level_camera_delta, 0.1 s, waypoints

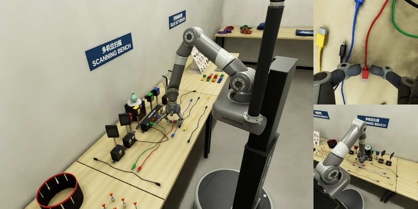R 55 939 1238, -1 100 0, -97 -1 22, 17, tips 0 -21 158, 30 125 157, 0 19 160, -30 125 157. Base. Camera 956, -4 52 85, 100 8 0

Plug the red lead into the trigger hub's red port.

R498510501500500500498t500502500i500500500m500498500r500500500 B500500500
